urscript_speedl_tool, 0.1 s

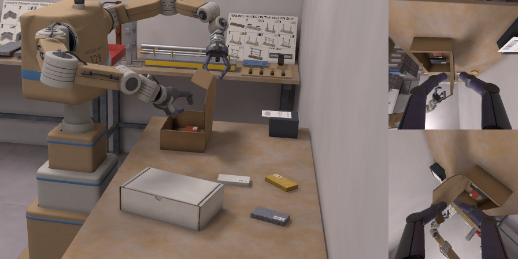R -10 592 1872, 54 45 71, -71 70 10, 24, tips 0 -21 146, 0 20 146. L 106 584 2262, -4 71 -71, 100 0 -5, 24, tips 0 21 146, 0 -20 147. Base. Camera 786, 1 34 94, 100 -3 0

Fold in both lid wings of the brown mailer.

speedl(in_tool([0.045, -0.016, -0.015, -0.42, 0.13, 0.58]), a=5) # right
rq_move(205) # right
set_thumb([0.000, 0.000, 0.000]) # right
set_index([0.000, 0.000, 0.000]) # right
speedl(in_tool([0.000, 0.000, 0.000, 0.00, 0.00, 0.00]), a=5) # left
rq_move(207) # left
set_thumb([0.000, 0.000, 0.000]) # left
set_index([0.000, 0.000, 0.000]) # left
set_base([0.000, 0.000, 0.00])
